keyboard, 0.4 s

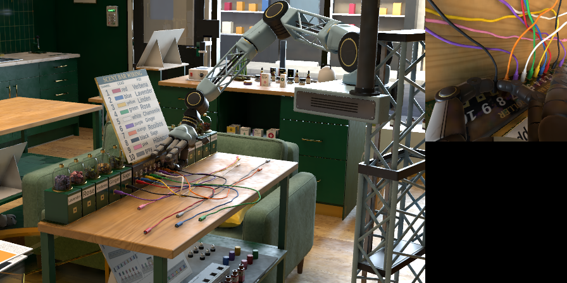R -141 649 2396, -31 84 -44, -34 -53 -78, 5, tips 0 -16 158, 30 119 162, 0 12 160, -30 117 163. Base. Camera 1569, 0 22 98, 100 -2 0

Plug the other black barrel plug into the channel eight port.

> r2 w1 k1 q1 l2 x5 thumb 0 2 -1 index 0 0 1 middle 0 -3 -2 ring 0 -2 2
